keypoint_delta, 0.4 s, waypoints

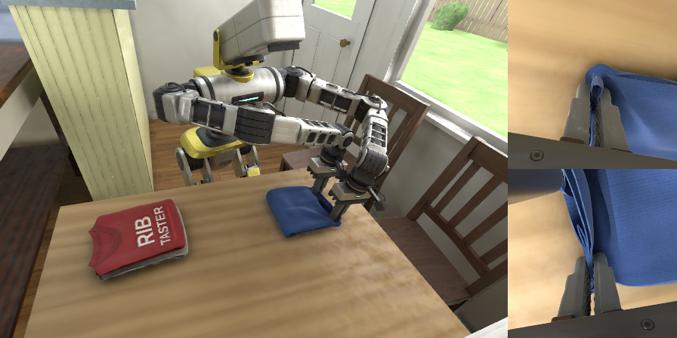R 266 595 628, -8 99 -7, -94 -10 -32, 6. L 302 595 524, -17 98 -3, -93 -17 -33, 7. Base. Camera 1395, 6 64 77, 100 -9 0

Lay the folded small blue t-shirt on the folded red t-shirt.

R497490499495500498503501501 L497491499505501503497499500 B500500500
